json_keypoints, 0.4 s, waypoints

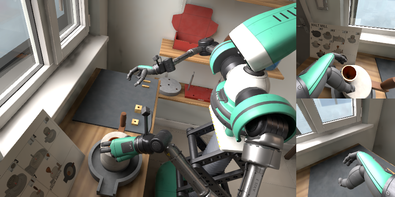R 488 -251 174, 54 46 -71, 64 -76 0, 50, tips 15 14 124, 24 79 125, 6 79 125, -10 40 66, -21 39 59. L 506 207 204, 23 -56 -79, -91 -42 3, 81, tips 15 2 124, 24 -95 125, 7 -95 125, -10 -40 66, -22 -40 59. Base. Camera 454 682 849, -6 -76 -64, -99 -5 14
{"right": {"points": [423.5, -306.1, 258.8, 466.0, -224.8, 173.9, 510.9, -278.1, 174.0], "thumb": [15.4, 14.4, 124.4], "index": [24.3, 78.9, 125.5], "middle": [5.8, 79.2, 125.1], "ring": [-9.6, 40.1, 65.7], "little": [-21.4, 39.4, 59.4]}, "left": {"points": [477.6, 274.7, 298.8, 459.7, 185.8, 205.3, 551.5, 228.4, 202.1], "thumb": [14.9, 1.5, 124.3], "index": [23.8, -94.7, 125.5], "middle": [6.5, -94.7, 125.4], "ring": [-10.1, -39.8, 65.8], "little": [-22.0, -39.8, 58.7]}, "base": [0.0, 0.0, 0.000]}

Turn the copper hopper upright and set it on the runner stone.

{"right": {"points": [423.0, -306.0, 259.0, 465.4, -224.6, 174.1, 510.6, -278.1, 174.2], "thumb": [15.5, 14.5, 124.4], "little": [-21.1, 39.2, 59.4]}, "left": {"points": [462.5, 311.2, 349.2, 444.6, 222.3, 255.7, 536.3, 264.8, 252.4], "thumb": [15.4, 1.3, 124.3], "index": [23.8, -94.5, 125.5], "middle": [6.4, -94.5, 125.4], "ring": [-10.1, -39.9, 66.1], "little": [-20.9, -38.8, 59.9]}, "base": [-0.1, 0.0, 0.000]}
